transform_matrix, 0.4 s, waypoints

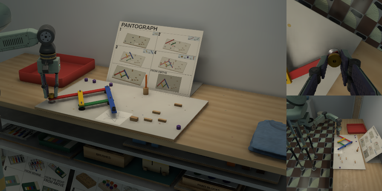R 635 10 59, 0 0 -100, -40 92 0, 26. Base. Camera -768 -976 753, 85 35 -39, 38 -92 0
matrix: -0.916 -0.401 -0.002 0.635 -0.401 0.916 0.000 0.010 0.002 0.001 -1.000 0.059; gripper: 0.026
base: 0.000 0.000 0.000

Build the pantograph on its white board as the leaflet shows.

matrix: -0.882 0.471 -0.002 0.634 0.471 0.882 0.001 0.009 0.003 0.000 -1.000 0.061; gripper: 0.018
